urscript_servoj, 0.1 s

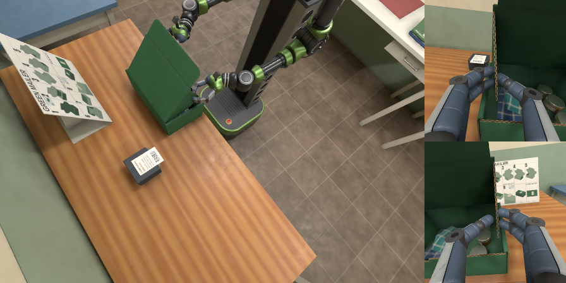R joints 5 -25 107 87 -45 4, 507 -169 194, 98 -1 -19, -1 -100 0, 7, tips 0 -12 144, 12 13 146, -12 12 146. L joints -6 -22 101 95 -34 -6, 523 127 182, 99 0 -14, 0 -100 0, 0, tips 0 8 144, 12 -9 146, -12 -7 145. Torso joints 715. Base. Camera 808 483 934, -28 -19 -94, -79 60 12
servoj([0.0860, -0.4411, 1.8693, 1.5105, -0.7785, 0.0671]) # right
rq_move(240) # right
set_thumb([0.000, -0.012, 0.144]) # right
set_index([0.012, 0.013, 0.146]) # right
set_middle([-0.012, 0.012, 0.146]) # right
servoj([-0.1051, -0.3881, 1.7665, 1.6667, -0.5946, -0.0988]) # left
rq_move(255) # left
set_thumb([0.000, 0.008, 0.144]) # left
set_index([0.012, -0.009, 0.146]) # left
set_middle([-0.012, -0.007, 0.145]) # left
set_torso([0.715])
set_base([0.000, 0.000, 0.0000])

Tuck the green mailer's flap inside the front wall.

servoj([0.0867, -0.5140, 2.0285, 1.3312, -0.8053, 0.3131]) # right
rq_move(242) # right
set_thumb([0.000, -0.011, 0.144]) # right
set_index([0.012, 0.012, 0.145]) # right
set_middle([-0.012, 0.010, 0.145]) # right
servoj([-0.1055, -0.3880, 1.7670, 1.6607, -0.5948, -0.0930]) # left
rq_move(254) # left
set_thumb([0.000, 0.000, 0.141]) # left
set_index([0.012, -0.001, 0.143]) # left
set_middle([-0.012, -0.002, 0.143]) # left
set_base([0.000, 0.000, 0.0001])
